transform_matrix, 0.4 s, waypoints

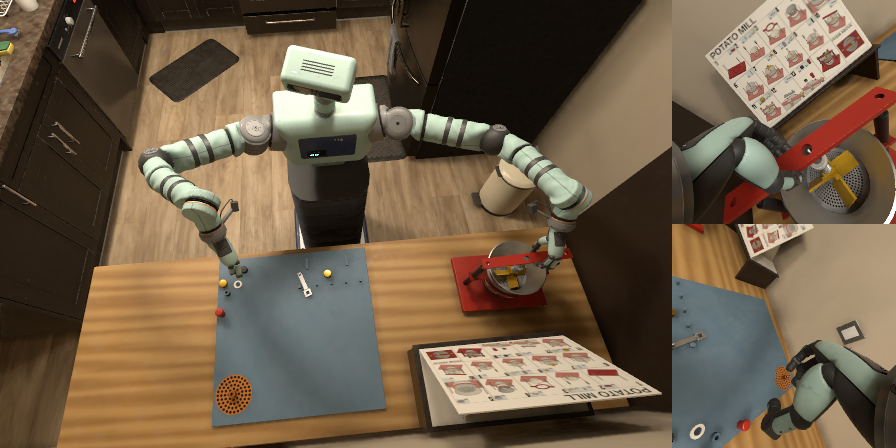R 508 -293 287, 3 -14 -99, 91 42 -3, 28, tips 13 12 90, 13 67 92, 5 36 62. L 554 562 233, 0 -16 -99, -100 -2 0, 25, tips 12 -20 104, 17 -57 106, 3 -58 105. Base. Camera 847 -36 1207, -43 3 -90, 10 99 -1
right matrix: -0.420 0.907 0.029 0.508 0.897 0.420 -0.140 -0.293 -0.139 -0.033 -0.990 0.287; gripper: 0.028; thumb: 0.013 0.012 0.090; index: 0.013 0.067 0.092; middle: 0.005 0.036 0.062
left matrix: 0.024 -1.000 0.004 0.554 -0.988 -0.025 -0.155 0.562 0.155 0.000 -0.988 0.233; gripper: 0.025; thumb: 0.012 -0.020 0.104; index: 0.017 -0.057 0.106; middle: 0.003 -0.058 0.105
base: 0.000 0.000 0.000

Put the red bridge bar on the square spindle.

right matrix: -0.420 0.907 0.028 0.508 0.897 0.420 -0.139 -0.293 -0.138 -0.034 -0.990 0.287; thumb: 0.012 0.011 0.090; middle: 0.005 0.037 0.062
left matrix: -0.001 -1.000 0.000 0.556 -0.976 0.001 -0.217 0.561 0.217 0.000 -0.976 0.232; gripper: 0.010; thumb: 0.014 -0.040 0.098; index: 0.017 -0.042 0.101; middle: 0.003 -0.053 0.104
